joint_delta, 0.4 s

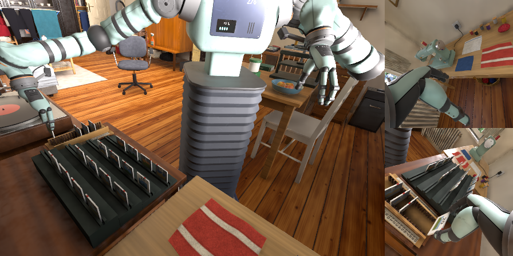R joints -19 56 29 73 117 -97 -53, 218 -629 871, -12 -11 -99, 72 67 -16, 31, tips 13 9 105, 13 67 105, 5 38 53. L joints 49 40 -41 136 94 -147 131, 389 113 1060, 0 0 -100, -100 0 0, 81, tips 13 10 103, 18 -89 104, 3 -90 105. Torso joints 329. Base. Camera 807 -256 1217, -84 15 -52, 13 99 7

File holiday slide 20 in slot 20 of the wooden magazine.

R522476485471465521465484t500509499i501492499m500500500 B500500500
